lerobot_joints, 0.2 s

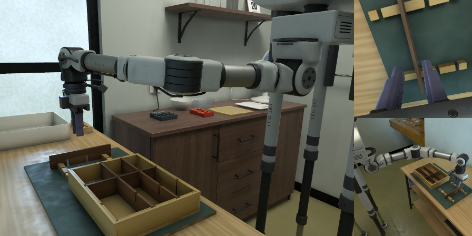R joints 1 91 86 63 91 95 110, 791 -344 918, 0 0 -100, -11 99 0, 26. Torso joints 621. Base. Camera 950 529 1166, -50 -83 -23, -86 51 2
{"j1.pos": 0.6, "j2.pos": 91.5, "j3.pos": 85.7, "j4.pos": 63.0, "j5.pos": 90.7, "j6.pos": 94.6, "j7.pos": 110.2, "grip.pos": 24, "t1.pos": 621.0, "forward.pos": 0.0, "left.pos": 0.0, "turn_left.pos": 0.0}

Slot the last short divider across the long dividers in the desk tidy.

{"j1.pos": 0.5, "j2.pos": 91.0, "j3.pos": 86.0, "j4.pos": 63.1, "j5.pos": 90.9, "j6.pos": 94.1, "j7.pos": 110.2, "grip.pos": 24, "t1.pos": 621.0, "forward.pos": 0.0, "left.pos": 0.0, "turn_left.pos": 0.0}
